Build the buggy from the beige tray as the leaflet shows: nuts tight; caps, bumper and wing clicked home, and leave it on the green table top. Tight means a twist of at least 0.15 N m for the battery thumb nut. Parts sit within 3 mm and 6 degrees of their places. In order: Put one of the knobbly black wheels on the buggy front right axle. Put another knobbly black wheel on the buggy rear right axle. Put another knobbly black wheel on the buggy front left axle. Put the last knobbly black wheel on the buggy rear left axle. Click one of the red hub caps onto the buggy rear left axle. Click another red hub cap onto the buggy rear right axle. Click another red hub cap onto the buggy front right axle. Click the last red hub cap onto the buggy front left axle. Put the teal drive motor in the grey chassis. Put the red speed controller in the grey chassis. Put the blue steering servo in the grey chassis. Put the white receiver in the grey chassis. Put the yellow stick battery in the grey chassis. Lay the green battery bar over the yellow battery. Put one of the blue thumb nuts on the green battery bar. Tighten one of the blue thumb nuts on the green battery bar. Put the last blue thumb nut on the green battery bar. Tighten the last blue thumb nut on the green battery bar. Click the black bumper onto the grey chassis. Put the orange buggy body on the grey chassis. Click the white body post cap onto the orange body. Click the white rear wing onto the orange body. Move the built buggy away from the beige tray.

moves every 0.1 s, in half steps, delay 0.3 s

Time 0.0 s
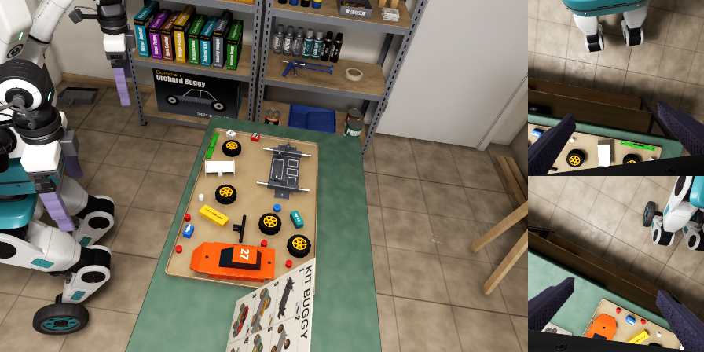C546 R421650367500600500477500597128e352604347 L420654472500600500477500597128e375601531

hold
R500496500 L500496500
R500486500e500486500 L500486500e500486500
R500472500e500470500 L500472500e500470500
R500460500e500460500 L500460500e500460500
R500450500e500456503 L500450500e500458497
R500450500e500456503 L500450500e500458497
R500458500e500460500 L500458500e500460500
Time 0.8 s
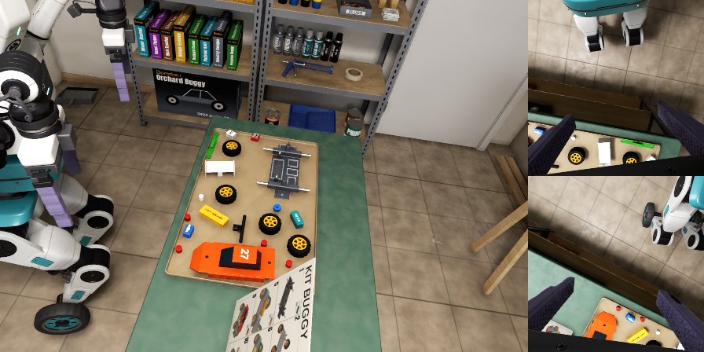C546 R421646367500600500477500597128e352601347 L420649472500600500477500597128e375598531

R500462500e501462498 L500462500e500460500
R500462500e500462500 L500462500e500460500
R500462500e500460500 L500462500e500460500
R500460500e500460500 L500460500e500460500
R500460500e500460500 L500460500e500460500
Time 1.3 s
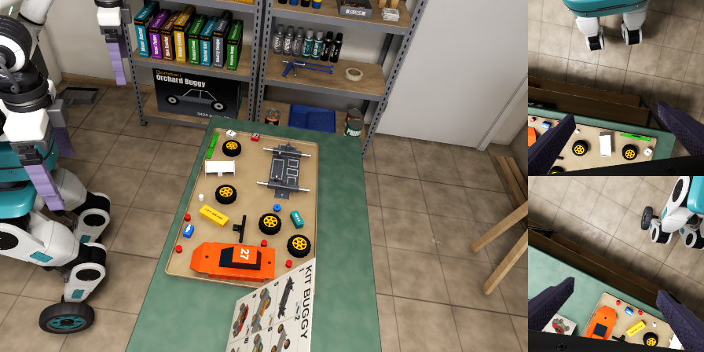C546 R421633367500600500477500597128e352589348 L420636472500600500477500597128e375587531

R500462500e500460500 L500462500e500460500
R500462500e500460500 L500462500e500460500
R500464500e500462497 L500464500e502462501
R500472500e498464496 L500472500e502462504
Re498478496 L500486500e502478504
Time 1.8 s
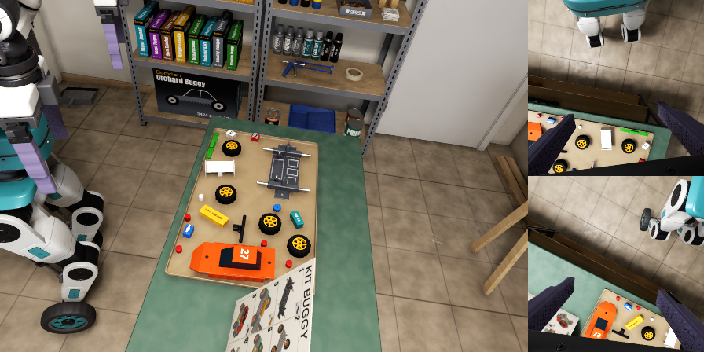C546 R421622367500600500477500597128e352578348 L420625472500600500478500597128e375575531

R500498500 Le500494503
hold
hold
hold
hold
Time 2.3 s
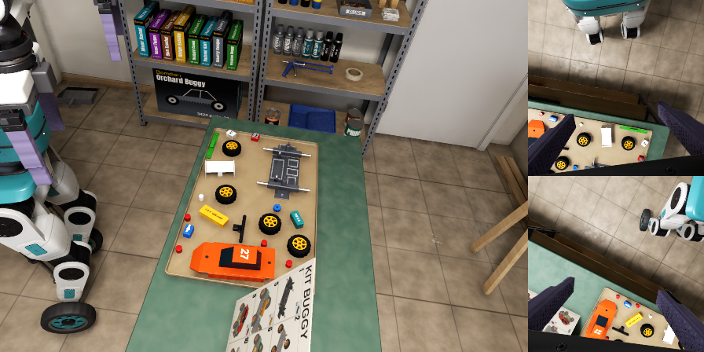C546 R421618367500600500477500597128e352571347 L420621472500600500477500597128e376568531

B501500495
B504500485
B508500472
R500500497 B511500459
B514499447
L500500497 B516499438
